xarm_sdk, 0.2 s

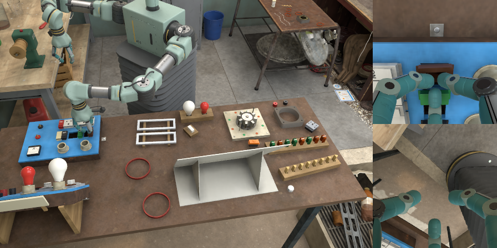R 388 -292 1003, -1 1 -100, -84 54 1, 41, tips 0 -29 147, 25 14 146, -25 14 146. L 597 66 877, 1 0 -100, 25 97 0, 11, tips 0 13 144, 9 -5 143, -15 -9 147. Base. Camera 1059 979 1903, -55 -41 -73, -60 80 1
right.set_servo_cartesian([387.8, -292.3, 1003.1, 179.5, 0.0, -122.6])
right.set_gripper_position(248)
right.move_thumb(0.0, -28.9, 146.7)
right.move_index(24.8, 14.2, 146.3)
right.move_middle(-25.1, 14.1, 146.2)
left.set_servo_cartesian([596.8, 66.1, 876.9, 179.8, 0.5, 165.7])
left.set_gripper_position(64)
left.move_thumb(0.0, 12.6, 144.0)
left.move_index(8.6, -5.0, 142.8)
left.move_middle(-15.3, -8.6, 146.6)
base.move(0.0, 0.0, 0.0)

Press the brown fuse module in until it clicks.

right.set_servo_cartesian([389.1, -292.4, 1002.5, 179.4, 0.0, -122.5])
right.set_gripper_position(254)
right.move_thumb(0.0, -29.4, 146.5)
right.move_index(25.0, 14.4, 146.4)
right.move_middle(-25.4, 14.2, 146.3)
left.set_servo_cartesian([594.9, 66.8, 860.5, 179.9, -0.2, 165.6])
left.set_gripper_position(174)
left.move_thumb(0.0, 23.7, 149.4)
left.move_index(23.5, -14.0, 149.9)
left.move_middle(-15.4, -8.6, 146.3)
base.move(0.1, 0.0, 0.0)
